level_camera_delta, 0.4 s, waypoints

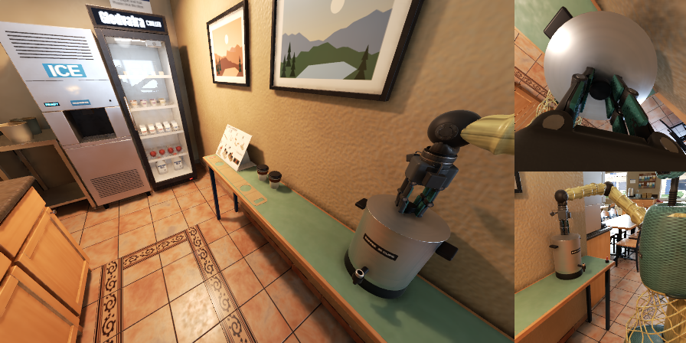R 458 345 398, -1 100 0, 91 0 -41, 31. Base. Camera 1454, 0 50 87, 100 0 0

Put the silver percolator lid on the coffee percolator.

R500501500500500500525 B500500500
